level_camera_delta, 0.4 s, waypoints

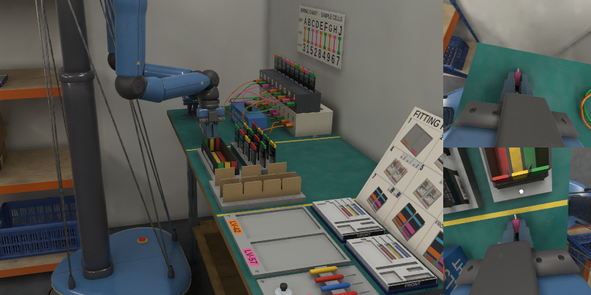R -39 611 1692, 4 98 -17, -97 0 -23, 12. L -137 607 2104, -16 74 65, 97 0 23, 14. Base. Camera 622, 0 35 94, 100 1 0

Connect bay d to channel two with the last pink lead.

R499496502500498500488 L501495498500503500486
